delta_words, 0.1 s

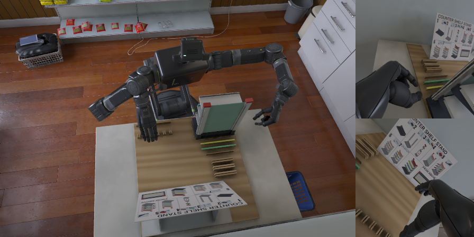R -81 944 466, 0 100 0, 32 0 -95, 96, tips 15 -12 123, 21 106 124, 4 106 125, -13 107 122, -28 104 102. L 452 1016 552, -77 63 -10, -18 -6 98, 5, tips 15 -33 125, 16 -61 126, 6 -44 74, -10 -40 66, -21 -39 60. Base. Camera 1981, 4 88 48, 100 -4 0

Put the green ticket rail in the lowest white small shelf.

R right 0 tipaway 0t500500500 L left 12 down 35 near 45 tipaway 0t500501500i499500500m500500500r500500500l500500500
